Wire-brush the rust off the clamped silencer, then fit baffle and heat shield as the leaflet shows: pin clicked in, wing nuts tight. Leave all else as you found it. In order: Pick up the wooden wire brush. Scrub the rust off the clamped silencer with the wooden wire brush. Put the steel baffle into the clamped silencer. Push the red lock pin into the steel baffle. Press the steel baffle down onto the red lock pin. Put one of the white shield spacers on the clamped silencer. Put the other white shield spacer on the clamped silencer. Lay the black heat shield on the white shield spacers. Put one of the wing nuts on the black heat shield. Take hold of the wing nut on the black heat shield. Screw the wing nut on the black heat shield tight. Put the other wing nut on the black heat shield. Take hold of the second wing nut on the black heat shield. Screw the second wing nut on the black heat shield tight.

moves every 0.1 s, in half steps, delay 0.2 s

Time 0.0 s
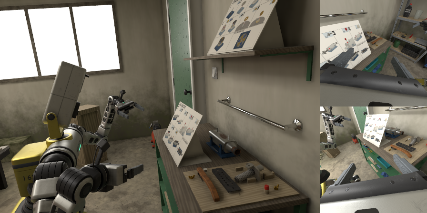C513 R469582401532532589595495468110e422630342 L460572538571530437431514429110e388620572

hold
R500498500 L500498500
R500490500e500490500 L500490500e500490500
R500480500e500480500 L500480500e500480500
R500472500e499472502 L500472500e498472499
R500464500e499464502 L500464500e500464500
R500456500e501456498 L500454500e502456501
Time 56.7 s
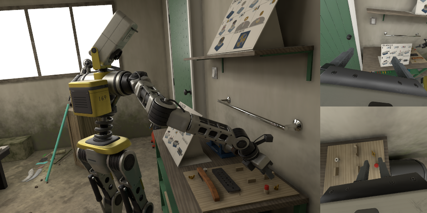C513 R599619431558580517529499404027e502544423 L422510627595530502498514401110e346558603

hold
hold
hold
hold
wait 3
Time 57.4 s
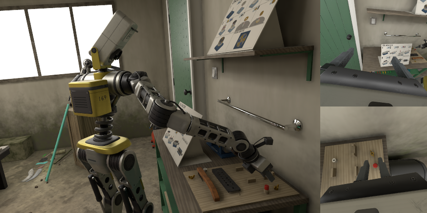C513 R599620430558580516528499404027e502545423 L422510627595530502498514401110e346558603

R500516500502500502500
R500532500
R502538502
R500534500
R500526500
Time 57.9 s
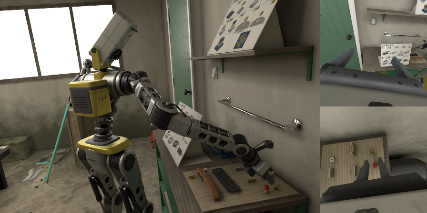C513 R599625430558580517528500404027e503549425 L422510627595530502498514401110e346558603

R498518498
R500508500
hold
hold
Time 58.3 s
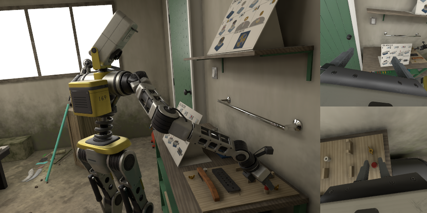C513 R599630430558580517528500404027e504552427 L422510627595530502498514401110e346558603

R500500500500500500473
hold
hold
hold
hold
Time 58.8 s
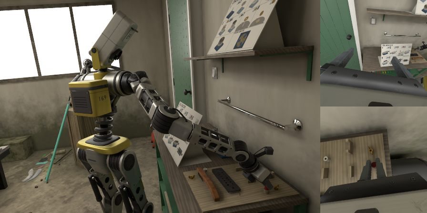C513 R599630430558580517528500404014e504552427 L422510627595530502498514401110e346558603

hold
R500480500
R500460504
R502446520500496500500e494464482
R502442542500492500500
R501448570500488502500
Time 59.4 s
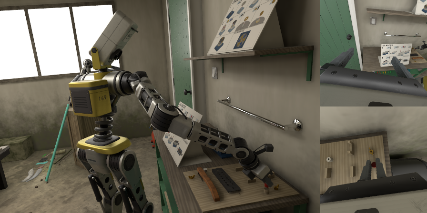C513 R599624431558580517528500404014e503547424 L422510627595530502498514401110e346558603

R499458595500486502500
R497466607500484502500e524462502
R491472609500484502500e520472504
R489474608500484502500e525478508
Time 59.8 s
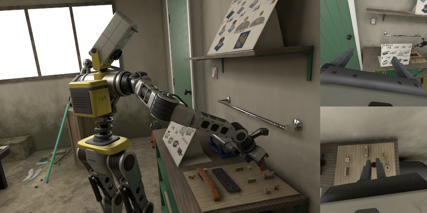C513 R599613448555581522537500407014e506537423 L422510627595530502498514401110e346558603

R487476608500484500500e525484510
R485476610500484500500e527492513
R485476610500482500500e532496517
R483478608500482502500e536496521
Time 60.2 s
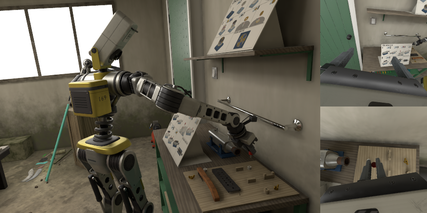C513 R597608471552581528548500412014e512533425 L422510627595530502498514401110e346558603

R481480608500482502500e536500523
R481478608502482500500
R479480609502482500500
R479482609502482500500
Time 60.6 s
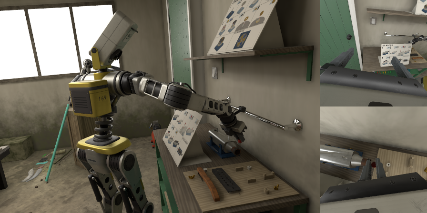C513 R593603495547581535559500419014e520533430 L422510627595530502498514401110e346558603

R479482609502482500500
R479482609500484500500
R479482609500484500500
R479484611502484500500
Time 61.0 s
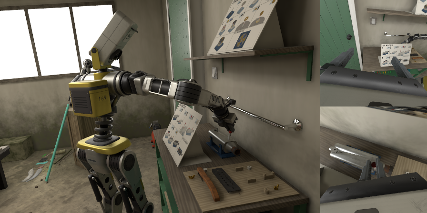C513 R588599518542581541569501428014e531530440 L422510627595530502498514401110e346558603

R479488609502486500500
R481494608500486498500
R482502606500486498500
R483518596502488500500
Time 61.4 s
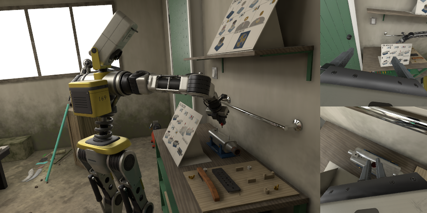C513 R584596539538581546576501435014e540527451 L422510627595530502498514401110e346558603

R488530578502490500500
R493538549
R496538522500496500500
R499524506
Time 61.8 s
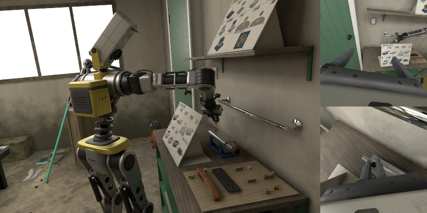C513 R581601561534580549582501443014e549524473 L422510627595530502498514401110e346558603

hold
hold
hold
hold
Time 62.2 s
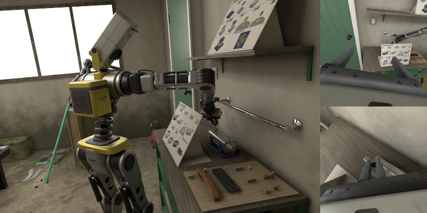C513 R581605563533580550583501444014e550524475 L422510627595530502498514401110e346558603

R500500500
R500502500500500498500
R500506500
R498508500
R498508500
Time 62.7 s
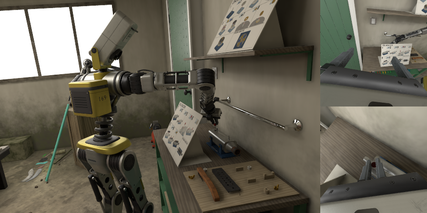C513 R581605563534580550583500444014e550524475 L422510627595530502498514401110e346558603

R498508500
R500510500
R500510500
R500510500
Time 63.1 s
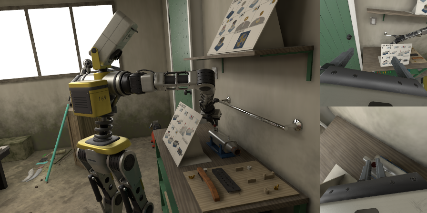C513 R580607563534580550583500444014e550525476 L422510627595530502498514401110e346558603

R500510500
R500510500
R500512500
R500514500
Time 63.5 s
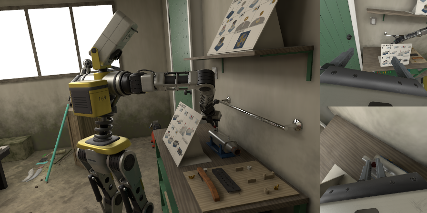C513 R580609563534580550582500443014e550526477 L422510627595530502498514401110e346558603

R500512500
hold
R500506500500500500500
hold
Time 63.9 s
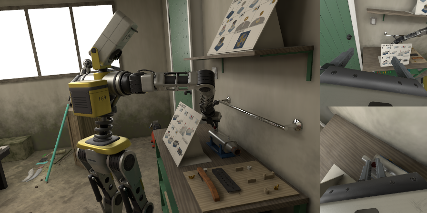C513 R580610563534580550583500444014e550526477 L422510627595530502498514401110e346558603

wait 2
R500510500
R500514500
R500516500
R500520500
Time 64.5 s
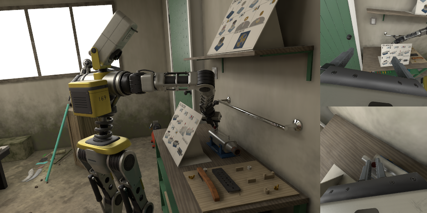C513 R580610563534579550582500443014e550526477 L422510627595530502498514401110e346558603

R500522500
R500524500
R500524500
R500524500
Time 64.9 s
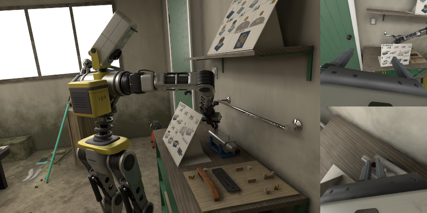C513 R581612563535579550582500443014e550527478 L422510627595530502498514401110e346558603

R500528500
R500530500
R498532500
R498532498
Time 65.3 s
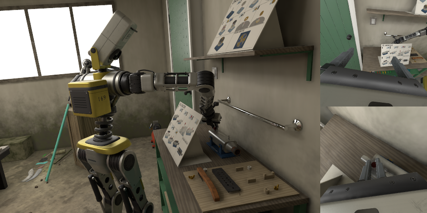C513 R581612563535579551582500443015e550528478 L422510627595530502498514401110e346558603

R498536498
R498538498
R504504502500500500500
R500506502496500502500
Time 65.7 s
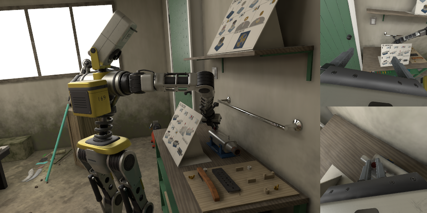C513 R581613563536578551582500443015e550528478 L421510627595530502498514401110e346558603

R500506502
hold
hold
hold
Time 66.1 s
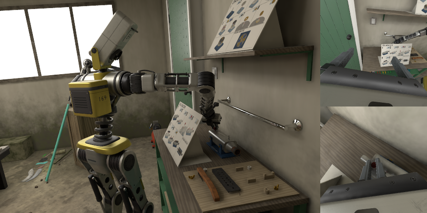C513 R581613563535579550582500443014e550528478 L422510627595530502498514401110e346558603

R498500500498498502500
R498494500
hold
hold
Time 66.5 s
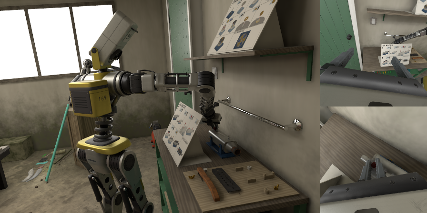C513 R581613563534580550583500444014e550528478 L423510627595530502498514401110e346558603

hold
hold
R500498500
hold
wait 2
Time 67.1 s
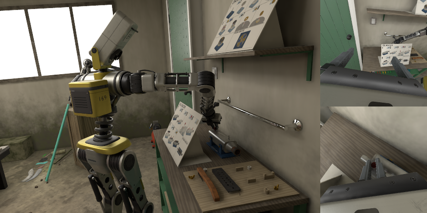C513 R581613563534580550583500444014e550528478 L422510627595530502498514401110e346558603

R500500500
hold
hold
hold
R500500500500500500512
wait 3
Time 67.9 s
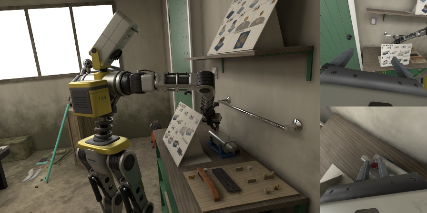C513 R581613563534580550583500444026e550528478 L422510627595530502498514401110e346558603

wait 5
R500502498
hold
hold
R498498500
R498480502
R496456502
R495438494502498502500
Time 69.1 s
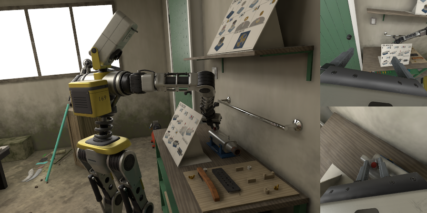C513 R580612563534580550583500444026e550527477 L422510627595530502498514401110e346558603

R496434478502494502503
R497440450500492502500
R499450426500492504500
R499464410501494506500
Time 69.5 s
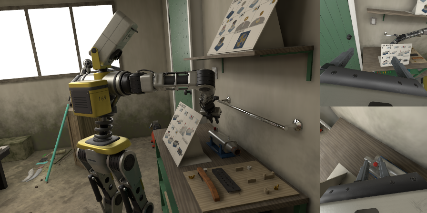C513 R580599560532579552584501446030e547524465 L422510627595530502498514401110e346558603

R500476401499494506500
R500488398497494506500
R500498398495494507500e445522429
R498510398493494509500e446524439
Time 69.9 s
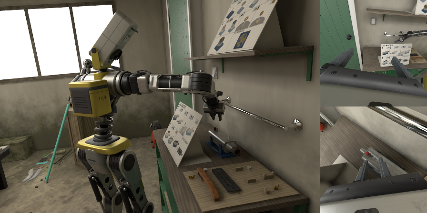C513 R579592540526581553587505450029e536527445 L422510627595530502498514401110e346558603

R496518398491494509500
R494526398489496509500
R490532400489498507500
R483536405490498505500e452510465
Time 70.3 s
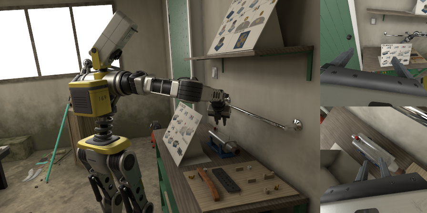C513 R578594518519585549588507453029e525530434 L422510627595530502498514401110e346558603

R475540408492498505500
R465544415494498503500
R456548420494498501500e443504468
R447548431498498498500e437506468
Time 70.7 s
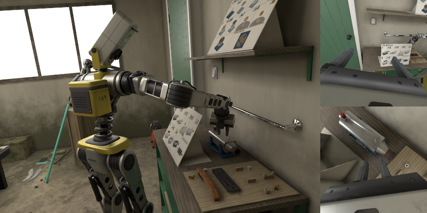C513 R575601500515588544588508454029e517532428 L422510627595530502498514401110e346558603

R438548442502500496500e431508471
R429548455503498492500e435492474
R426546467505498489500e452470481
R430542479505498489500e471466489
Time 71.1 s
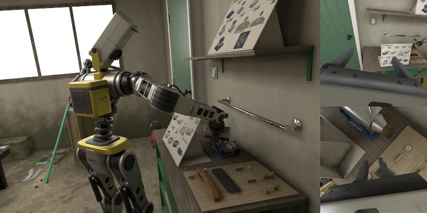C513 R564612484516589543589506455029e503533421 L422510627595530502498514401110e346558603

R441540488507498491500e483476494
R461534496505500493500e496492498
R482526498504500496500e502500500
R494514501
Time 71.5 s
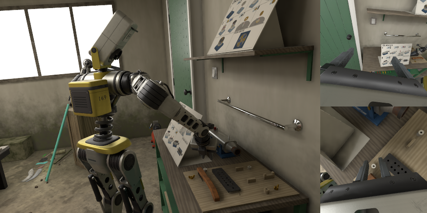C513 R549621479522585547590501456029e495527418 L422510627595530502498514401110e346557603

hold
hold
R500500500
hold
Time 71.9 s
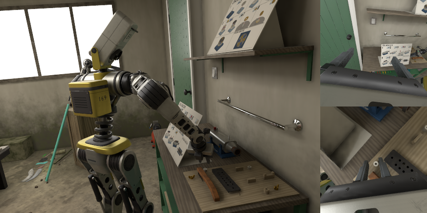C513 R546625479524584549590500456029e496527418 L422510627595530502498514401110e346558603

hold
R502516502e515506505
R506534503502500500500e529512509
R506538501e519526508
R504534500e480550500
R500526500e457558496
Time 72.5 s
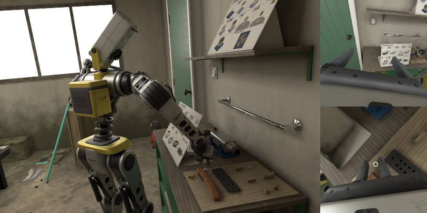C513 R547629479524584549590500456029e499530419 L422510627595530502498514401110e346558603

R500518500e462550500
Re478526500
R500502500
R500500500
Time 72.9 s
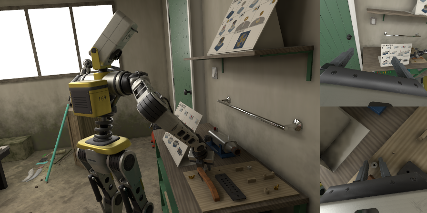C513 R547634479524584550590500456029e493539419 L422510627595530502498514401110e346558603

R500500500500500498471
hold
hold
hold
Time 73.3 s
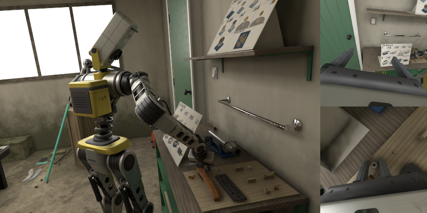C513 R547635479524584549590500456017e492540419 L422510627595530502498514401110e346558603

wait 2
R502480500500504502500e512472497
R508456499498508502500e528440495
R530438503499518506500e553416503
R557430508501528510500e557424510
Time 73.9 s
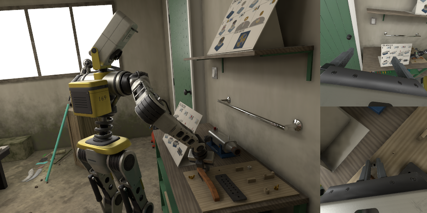C513 R547633479524584549589500455017e493538419 L422510627595530502498514401110e346558603

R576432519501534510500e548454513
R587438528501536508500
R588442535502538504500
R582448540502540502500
